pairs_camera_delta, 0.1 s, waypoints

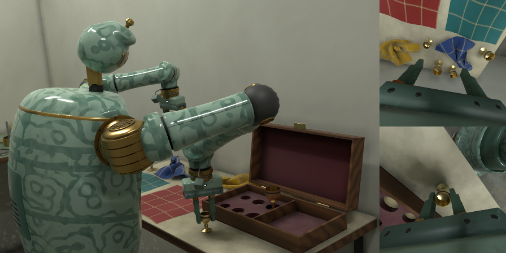R 46 264 1346, 10 97 21, -98 13 -13, 31. L -53 -1 1791, 15 95 26, -62 -12 78, 84. Base. Camera 586, -8 -97 -21

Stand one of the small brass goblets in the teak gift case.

R: position x=+0 y=+0 z=+0 rotation rx=+0.4 ry=+0.3 rz=+0.1 grip=-4 | L: position x=+0 y=+0 z=+0 rotation rx=+0.2 ry=+0.6 rz=+0.5 | base forward=+0 left=+0 turn_left=+0.0
